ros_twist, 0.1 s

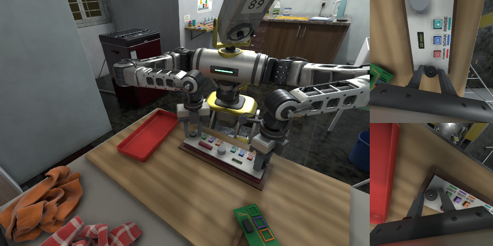R 347 -33 67, 0 0 -100, -53 85 0, 38. L 393 220 68, 0 0 -100, -91 42 0, 38. Base. Camera 828 184 508, -71 -37 -60, -44 90 -3

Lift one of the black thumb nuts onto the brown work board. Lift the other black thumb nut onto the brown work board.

right_twist: {linear: {x: 0.000, y: 0.000, z: 0.000}, angular: {x: 0.00, y: 0.00, z: -2.08}}
right_gripper: {position: 0.038}
left_twist: {linear: {x: -0.002, y: -0.003, z: 0.001}, angular: {x: -0.02, y: -0.01, z: -2.07}}
left_gripper: {position: 0.038}
cmd_vel: {linear: {x: 0.000, y: 0.000}, angular: {z: 0.00}}
